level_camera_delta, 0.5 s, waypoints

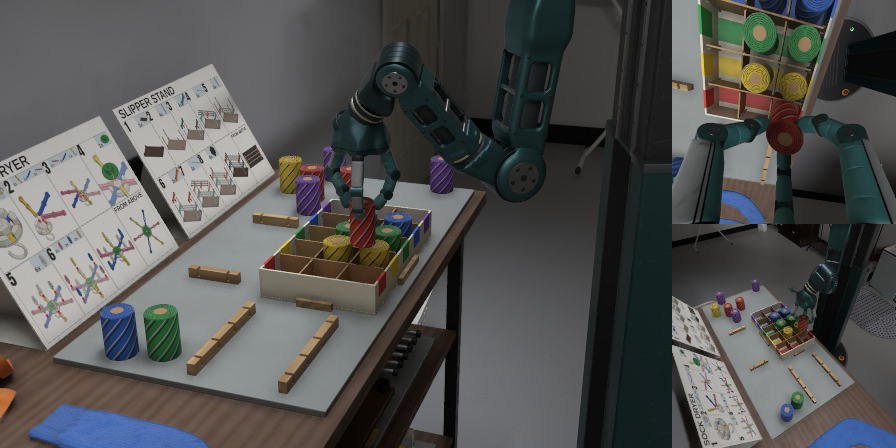R 29 549 1392, 0 100 1, 79 1 -62, 40, tips 0 -28 151, 24 14 151, -25 15 151. Base. Camera 729, -1 39 92, 100 2 0

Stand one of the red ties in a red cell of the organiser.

R498533474499494499485t500508497i490494496m512493495 B500500500
